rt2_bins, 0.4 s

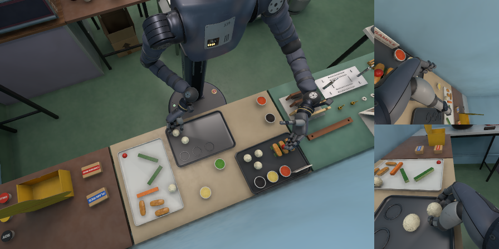R 330 -286 41, 63 -14 -77, -21 -98 1, 20, tips 15 22 124, 15 70 126, 6 44 67, -10 41 59, -21 41 54. L 570 152 222, 4 -99 9, -93 0 36, 96, tips 15 12 123, 21 -106 124, 4 -106 125, -13 -107 122, -28 -104 102. Base. Camera 620 -319 1041, -29 10 -95, 36 93 -1

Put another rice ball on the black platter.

0 129 127 121 128 128 128 241 128 128 128 128 128 128 128 128 128 128 128 128 128 128 128 128 128 128 128 128 128 0 128 128 128 128 128 128 128 128 128 128 128 128 128 128 128 128 128 128
